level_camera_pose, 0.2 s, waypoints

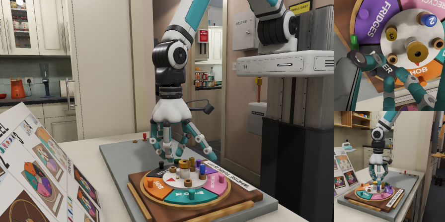R 9 209 575, 0 100 0, -78 0 -62, 23, tips 0 -22 147, 108 -35 133, 11 14 150, -12 15 147, -109 -35 133. Base. Camera 319, 0 16 99, 100 3 0
R502552394500600500422500438023t500500500i500500500m500500500r500500500l500500500 B500500500

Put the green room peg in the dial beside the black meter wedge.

R502550397500600500450500413051t500487499i504499496m510514497r492512499l496499496 B500499500
